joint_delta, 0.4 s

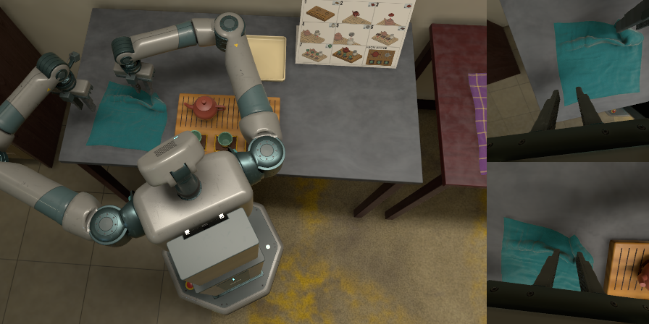R joints 93 15 -89 97 93 -91 117, 578 11 888, 0 0 -100, -58 -81 0, 36. L joints 94 43 -81 109 -84 100 -149, 571 219 948, 0 0 -100, -58 -81 0, 36. Torso joints 602. Base. Camera -271 -26 2264, 30 -12 -95, -43 -90 -2

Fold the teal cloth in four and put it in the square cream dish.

R490489493479490508519500 L463543485614475465571500 T506 B500500500
